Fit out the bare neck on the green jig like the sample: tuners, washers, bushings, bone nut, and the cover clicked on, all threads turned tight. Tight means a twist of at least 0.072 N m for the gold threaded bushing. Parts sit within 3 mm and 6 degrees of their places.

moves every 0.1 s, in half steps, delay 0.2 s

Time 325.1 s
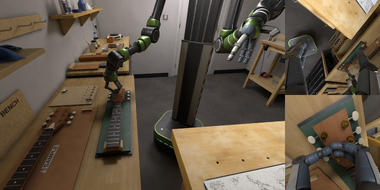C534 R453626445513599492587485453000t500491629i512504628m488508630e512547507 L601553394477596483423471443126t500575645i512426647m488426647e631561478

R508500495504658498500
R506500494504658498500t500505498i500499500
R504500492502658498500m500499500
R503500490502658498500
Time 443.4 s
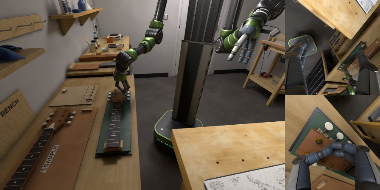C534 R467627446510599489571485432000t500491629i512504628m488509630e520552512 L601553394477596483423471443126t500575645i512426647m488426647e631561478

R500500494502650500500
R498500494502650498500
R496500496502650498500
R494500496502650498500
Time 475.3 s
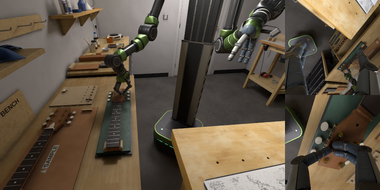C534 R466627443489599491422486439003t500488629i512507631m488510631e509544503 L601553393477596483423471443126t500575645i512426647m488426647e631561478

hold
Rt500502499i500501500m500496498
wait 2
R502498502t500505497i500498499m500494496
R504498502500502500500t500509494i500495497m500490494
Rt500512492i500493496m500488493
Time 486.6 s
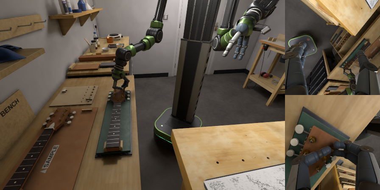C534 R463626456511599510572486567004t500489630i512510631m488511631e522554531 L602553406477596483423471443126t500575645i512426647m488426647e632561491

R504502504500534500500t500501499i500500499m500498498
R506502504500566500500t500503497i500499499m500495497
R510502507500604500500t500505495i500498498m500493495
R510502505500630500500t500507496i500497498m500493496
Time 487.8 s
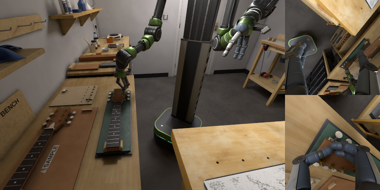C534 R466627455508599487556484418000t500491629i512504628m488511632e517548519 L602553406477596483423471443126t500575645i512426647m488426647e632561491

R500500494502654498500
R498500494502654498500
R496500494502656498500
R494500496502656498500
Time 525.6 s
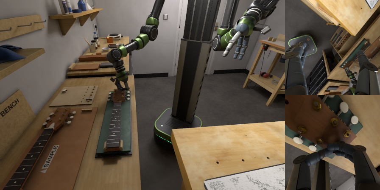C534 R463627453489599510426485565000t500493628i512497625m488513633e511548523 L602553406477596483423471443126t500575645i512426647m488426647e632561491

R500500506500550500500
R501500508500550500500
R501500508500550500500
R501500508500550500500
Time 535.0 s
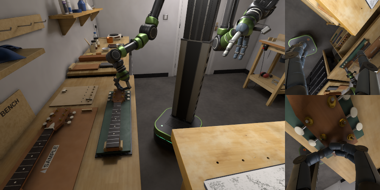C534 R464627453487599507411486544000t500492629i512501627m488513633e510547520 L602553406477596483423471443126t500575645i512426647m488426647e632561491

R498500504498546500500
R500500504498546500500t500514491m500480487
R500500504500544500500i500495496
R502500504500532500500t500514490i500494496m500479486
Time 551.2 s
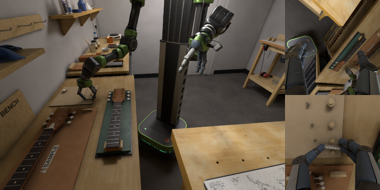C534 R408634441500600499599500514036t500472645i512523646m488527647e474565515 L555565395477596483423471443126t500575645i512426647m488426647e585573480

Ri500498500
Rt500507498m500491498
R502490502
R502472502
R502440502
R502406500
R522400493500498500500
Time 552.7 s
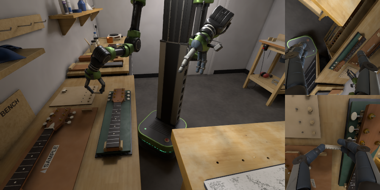C534 R430616432499600500598501521034t500473645i512521646m488527647e482567515 L555565395477596483423471443126t500575645i512426647m488426647e585573480

R627498450500490498500
R609506457500490498500
R580520471t500505499m500491498
R547528483
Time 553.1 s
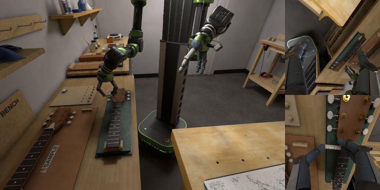C534 R450616424499600500597501526034t500473645i512521646m488527647e487566512 L555565395477596483423471443126t500575645i512426647m488426647e585573480

R522526493
R508520499
R502512502
hold
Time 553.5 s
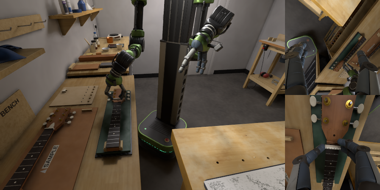C534 R461619419500600500596500529034t500473645i512521646m488527647e490566510 L555565395476596483423471443126t500575645i512426647m488426647e585573480

hold
hold
hold
hold
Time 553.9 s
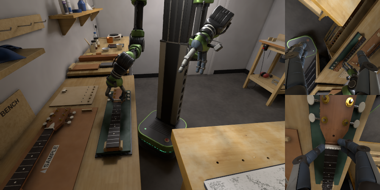C534 R461621419500600500596500529034t500473645i512521646m488527647e490566510 L555565395477596483423471443126t500575645i512426647m488426647e585573480

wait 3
R500500502
hold
R498502502498496500500
R498504502498494500500
R498508502
R500508502
R500506502
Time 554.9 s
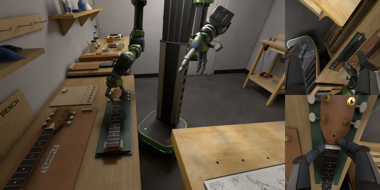C534 R461621419500600499595500531034t500473645i512521646m488527647e490566511 L555565395477596483423471443126t500575645i512426647m488426647e585573480

R500504500m500490497
hold
R500502498
R500502500
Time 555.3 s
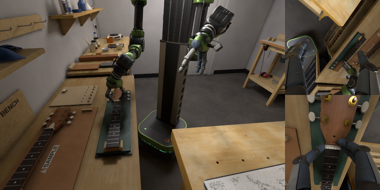C534 R461623419500600499595500531034t500473645i512521646m488527647e490566511 L555565395477596483423471443126t500575645i512426647m488426647e585573480

R500504500
R500504502
R500504502
R500504502
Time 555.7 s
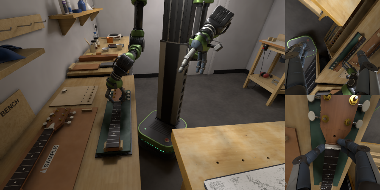C534 R461623419500600499595500531034t500473645i512521646m488527647e490566510 L555565395477596483423471443126t500575645i512426647m488426647e585573480

R500504502
hold
hold
hold
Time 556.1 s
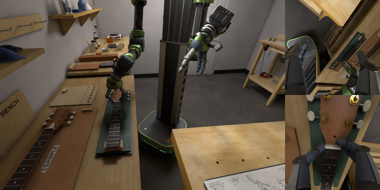C534 R461624419500600499595500531034t500473645i512521646m488527646e490566510 L555565395477596483423471443126t500575645i512426647m488426647e585573480

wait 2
Rt500502500m500496499
Rt500499500m500499500
Rt500499500i500502500m500501500
Rt500497500i500503500m500503500
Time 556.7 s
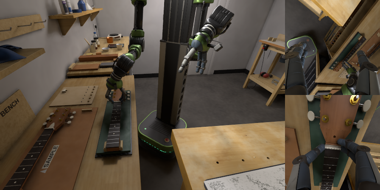C534 R461624419500600499595500531034t500472645i512521646m488527646e490566510 L555565395477596483423471443126t500575645i512426647m488426647e585573480

Rt500496500i500505500m500504500
Rt500495500i500509500m500505500
Rt500497500i500509500m500503500
Rm500501500
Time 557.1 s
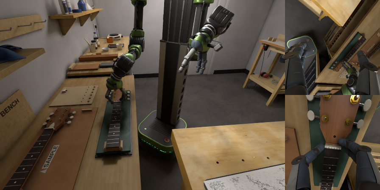C534 R461624419500600499595500531040t500469645i512523646m488530647e490566510 L555565395477596483423471443126t500575645i512426647m488426647e585573480

hold
hold
R500492504i500501501
R500478504
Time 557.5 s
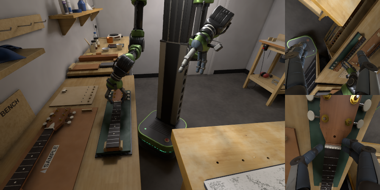C534 R461624419500600499595500531049t500467645i512532646m488533646e490566510 L555565395477596483423471443126t500575645i512426647m488426647e585573480

R500466504
R500462502
R500466502
R500474502
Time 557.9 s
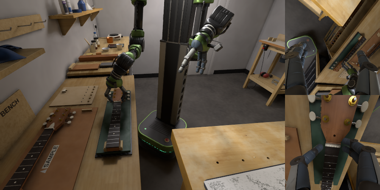C534 R461621419500600499595500531049t500467645i512533647m488533646e490566511 L555565395477596483423471443126t500575645i512426647m488426647e585573480

R500482502
hold
R500494502
hold
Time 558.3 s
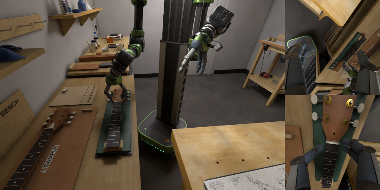C534 R461617419500600499595500531049t500467645i512533647m488533646e490566510 L555565395477596483423471443126t500575645i512426647m488426647e585573480

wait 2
R500498504
hold
Rt500497501i500502500m500502501
Rt500487503i500512502m500512503
Rt500473503i500526503m500526503
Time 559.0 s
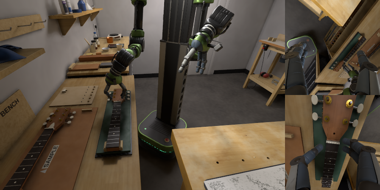C534 R461617419500600499595500531050t500466646i512533647m488533647e490566510 L555565395477596483423471443126t500575645i512426647m488426647e585573480

Rt500468500i500534500m500534499
Rt500472497i500528497m500529497
Ri500517497
Rt500492498
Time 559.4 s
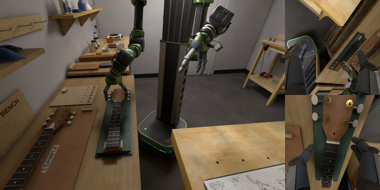C534 R461617419500600499595500531117t500433647i512567649m488567648e490566510 L555565395477596483423471443126t500575645i512426647m488426647e585573480

hold
hold
R492482505t500509500i500491500m500492500
R479466511t500512500i500488500m500488500
R446462527t500511499i500490499m500489499
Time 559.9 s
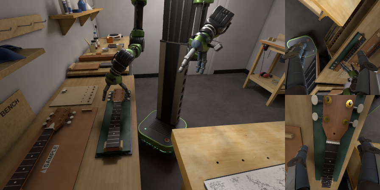C534 R461617419500600499595500531126t500425646i512574647m488573647e490566510 L555565395477596483423471443126t500575645i512426647m488426647e585573480

R411470542t500511499i500491499m500490499
R382482555t500512500i500490500m500489500
R370490562t500513500i500489500m500488500
R366494564500500502500t500513499i500488500m500488500
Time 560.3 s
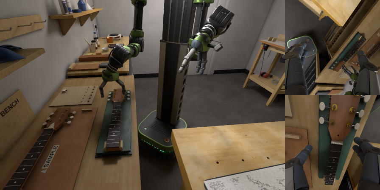C534 R452612423500600499595500531100t500441645i512559647m488558647e487566513 L555565395476596483423471443126t500575645i512426647m488426647e585573480

R364494564t500512494i500489498m500489496
R366496562t500513488i500489493m500488490
R366496562t500513486i500488487m500487485
R366496562500502502500t500511490i500488486m500489488
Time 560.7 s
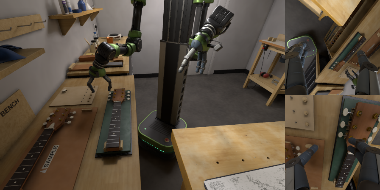C534 R431611432500600499595500531069t500458642i512544646m488543644e481567517 L555565395476596483423471443126t500575645i512426647m488426647e585573480

R366494564t500511495i500489491m500490494
R364494564500502504500t500510498i500489496m500490498
R366494564t500506499i500490499m500494499
R366496564t500505500i500494500m500494500
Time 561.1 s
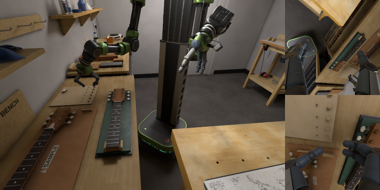C534 R412610441500600499595500531042t500471630i512530632m488529631e476567518 L555565395476596483423471443126t500575645i512426647m488426647e585573480

R366494562t500501500i500500499m500499500
R366496562t500503499i500499499m500497499
R366494562t500501500m500499500
R366496564t500502499i500498500m500498499
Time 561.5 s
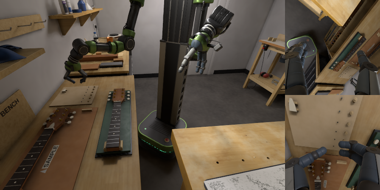C534 R390610450499600499595501530027t500478630i512522631m488522631e467564518 L555565395477596483423471443126t500575645i512426647m488426647e585573480

R368496562500500504500t500504498i500496499m500497499
R374508560
R388528553t500499501i500499501m500500501
R421566539t500497502m500501501
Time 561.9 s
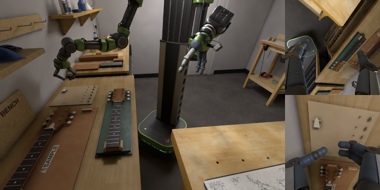C534 R369609460499600499595501530023t500480628i512521630m488520630e456559517 L555565395477596483423471443126t500575645i512426647m488426647e585573480

R459600521i500501501
R487608509
R500596502
R504568502
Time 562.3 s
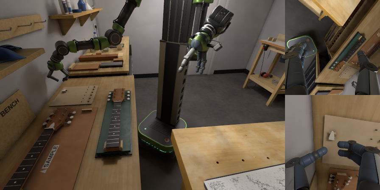C534 R354618467498600499595502530023t500479629i512520631m488520631e446553517 L554565395477596483423471443126t500575645i512426647m488426647e585573480

R504542500
R504522502
R502510502
R502504500
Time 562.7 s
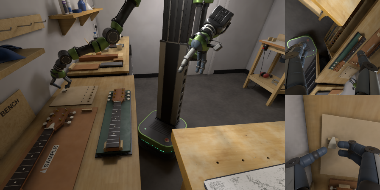C534 R354631467498600499595503530024t500479629i512520631m488520631e443551515 L555565395477596483423471443126t500575645i512426647m488426647e585573480

hold
hold
hold
hold
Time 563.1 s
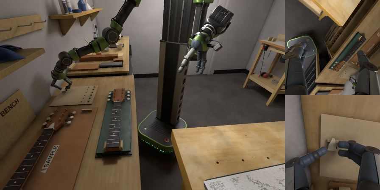C534 R354633467497600499595503530024t500479629i512520631m488520631e443550515 L555565395477596483423471443126t500575645i512426647m488426647e585573480

hold
R502500502
R504504502498502500500
R504508502
R502510502
R502510502
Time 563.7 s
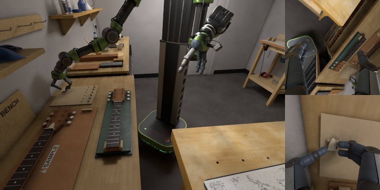C534 R354633467497600499595503530024t500479629i512520631m488520631e443550515 L555565395477596483423471443126t500575645i512426647m488426647e585573480

R502508502
hold
hold
hold
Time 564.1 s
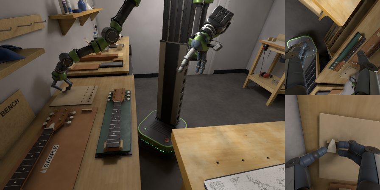C534 R354635467497600499595503530024t500479629i512520631m488520631e442550515 L554565395477596483423471443126t500575645i512426647m488426647e585573480

Rt500504500i500496500m500496500
Rt500505500i500495500m500495500
Rt500505500i500495500m500495500
Rt500505500i500495500m500495500
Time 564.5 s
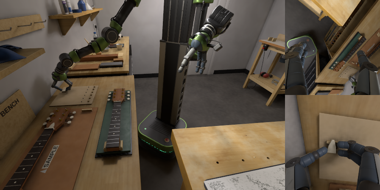C534 R354635467497600498595503530020t500481629i512518631m488518631e442550515 L555565395477596483423471443126t500575645i512426647m488426647e585573480

Rt500505500i500495500m500495500
Rt500501500i500499500m500499500
Rt500502499i500499499m500499499
Rt500504497i500497498m500497498
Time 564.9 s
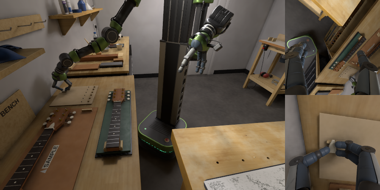C534 R354635467497600498595503530011t500485630i512514631m488514631e442550515 L555565395477596483423471443126t500575645i512426647m488426647e585573480

Ri500497498
Ri500496498m500496498
hold
Rt500505498
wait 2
R502478502
R502454502
R506418500
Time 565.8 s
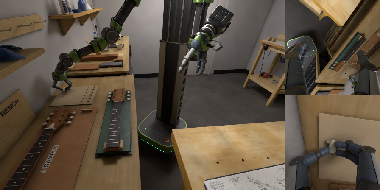C534 R354635467497600499595503530011t500486630i512514631m488514631e442550515 L555565395477596483423471443126t500575645i512426647m488426647e585573480

R516394495
R553408483
R590436468
R619468455
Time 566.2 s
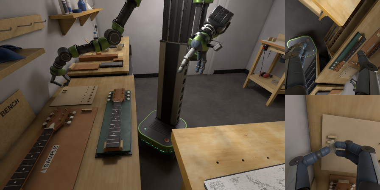C534 R356621466497600498595503529010t500486630i512513631m488514631e448555517 L554565395477596483423471443126t500575645i512426647m488426647e585573480

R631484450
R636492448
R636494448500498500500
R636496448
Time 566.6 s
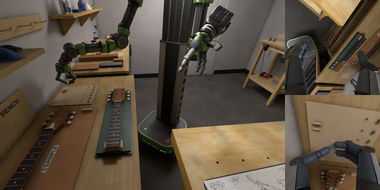C534 R372617459497600498595503530010t500486630i512513631m488514631e457561519 L555565395477596483423471443126t500575645i512426647m488426647e585573480

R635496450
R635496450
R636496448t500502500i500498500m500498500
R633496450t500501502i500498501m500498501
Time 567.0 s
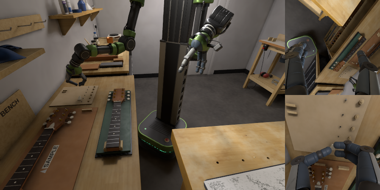C534 R393617451496600498595504530004t500490628i512510629m488511629e470566520 L555565395477596483423471443126t500575645i512426647m488426647e585573480

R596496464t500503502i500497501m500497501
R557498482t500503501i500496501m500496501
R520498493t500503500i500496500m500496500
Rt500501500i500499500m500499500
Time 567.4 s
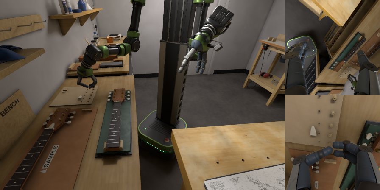C534 R413616443496600498595504530000t500493629i512507630m488508630e479568522 L555565395477596483423471443126t500575645i512426647m488426647e585573480

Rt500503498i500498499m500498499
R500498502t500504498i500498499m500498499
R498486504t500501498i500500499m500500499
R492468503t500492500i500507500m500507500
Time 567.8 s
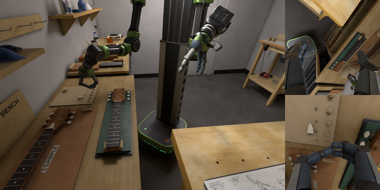C534 R414616443497600498595503530000t500495628i512505630m488506630e479568522 L555565395477596483423471443126t500575645i512426647m488426647e585573480

R461464508500498500500t500485502i500513501m500513501
R421472511500496500500t500485502i500513501m500513501
R391494513t500491501
R379516514500496500500
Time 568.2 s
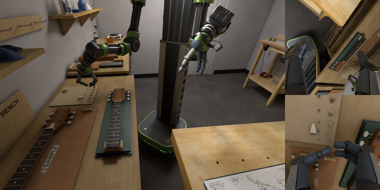C534 R411612443497600498595503531011t500485629i512514630m488514630e478568521 L555565395476596483423471443126t500575645i512426647m488426647e585573480

R403552512500496500500
R441588510
R478604507
R496596504
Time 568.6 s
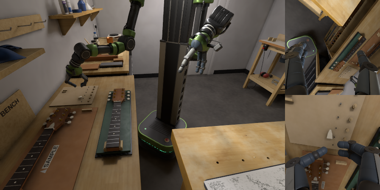C534 R393618445498600499594502533023t500479630i512520631m488520631e468564516 L554565395477596483423471443126t500575645i512426647m488426647e585573480

R502568502
R502544502
R502524502
R502514502
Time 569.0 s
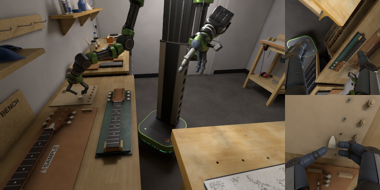C534 R392631445498600499594503533023t500479630i512520631m488520631e467563516 L555565395477596483423471443126t500575645i512426647m488426647e585573480

R500506502500500500500
hold
hold
hold
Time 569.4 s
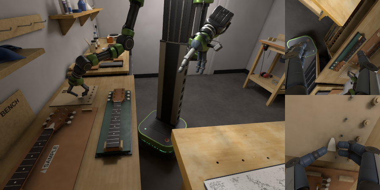C534 R392633446497600499594503533023t500479630i512520631m488520631e467563516 L555565395477596483423471443126t500575645i512426647m488426647e585573480

hold
R502502502500496500500
R502506502500494500500
R502510502
R500512502
R500510502
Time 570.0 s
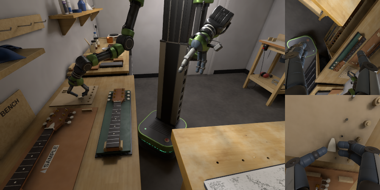C534 R392634446498600499593503536023t500479630i512520631m488520631e467563516 L555565395477596483423471443126t500575645i512426647m488426647e585573480

R500508502
hold
hold
hold
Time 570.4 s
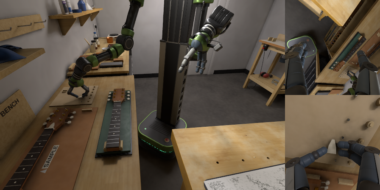C534 R392636446498600499593503536023t500479630i512520631m488520631e467563515 L555565395477596483423471443126t500575645i512426647m488426647e585573480

Rt500504500i500496500m500496500
Rt500505500i500495500m500495500
Rt500505500i500495500m500495500
Rt500505500i500495500m500495500
Rt500505500i500495500m500495500
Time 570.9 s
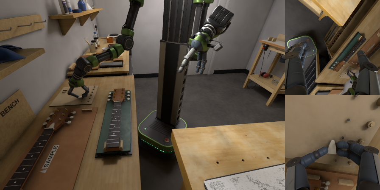C534 R392636446498600499593503536018t500482630i512517631m488517631e467563515 L555565395477596483423471443126t500575645i512426647m488426647e585573480

Rt500501500i500495500m500499500
R502500502t500501499i500499499m500499499
Rt500504497i500499498m500497498
Rt500505497i500499498m500496498
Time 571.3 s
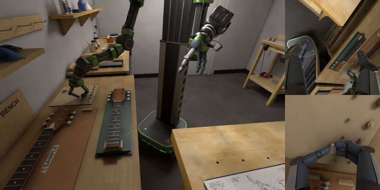C534 R392636446497600499593503536010t500485630i512512631m488514631e467563515 L555565395477596483423471443126t500575645i512426647m488426647e585573480

Ri500498499
hold
Rt500503499i500499500
hold
